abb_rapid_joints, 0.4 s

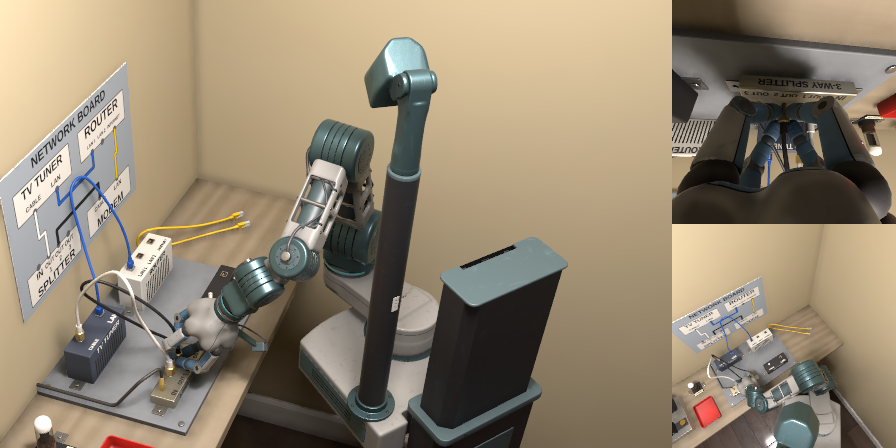R joints -9 -112 14 124 39 26 7, 209 424 63, 40 42 -81, -12 90 41, 13, tips 0 -16 156, 17 0 156, 0 15 157, -16 0 157. Torso joints 551. Base. Camera -910 912 1312, 64 -47 -61, -55 -83 7
MoveAbsJ [-9.4,-111.9,13.7,123.6,38.8,25.9,7.1], vmax, fine, tool0;
g_MoveTo 12.8;
Set_thumb [0.0,-16.4,156.0];
Set_index [16.8,0.0,156.4];
Set_middle [0.0,15.4,156.8];
Set_ring [-16.2,0.0,157.0];
Set_torso [551.2];
Set_base [0.0,0.0,0.0];

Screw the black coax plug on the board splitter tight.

MoveAbsJ [-17.6,-107.6,22.5,111.9,49.9,41.7,21.5], vmax, fine, tool0;
g_MoveTo 0.5;
Set_thumb [0.0,-4.3,149.8];
Set_index [-4.0,0.0,144.5];
Set_middle [0.0,-5.8,143.9];
Set_ring [6.1,0.0,143.1];
